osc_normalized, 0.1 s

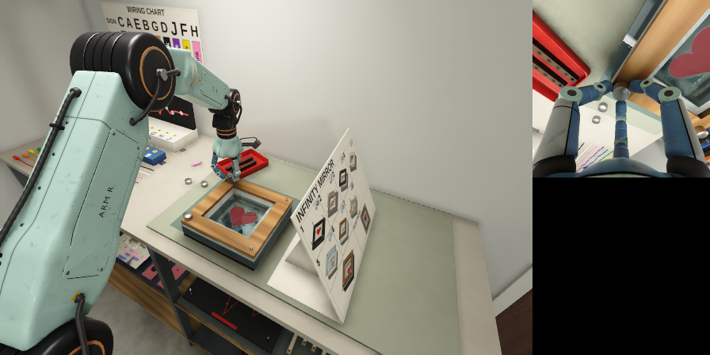R 538 -186 936, -1 -1 -100, -87 50 0, 30, tips 0 -23 146, 20 12 146, -20 11 146. Base. Camera -141 -247 1445, 79 -7 -61, -7 -100 3

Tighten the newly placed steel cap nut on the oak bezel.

[0.001, 0.001, -0.004, 0.000, 0.000, -0.009, 0.71, 0.000, 0.000, 0.000, 0.000, 0.000, 0.000, 0.000, 0.000, 0.000, 0.000, 0.000, 0.000]
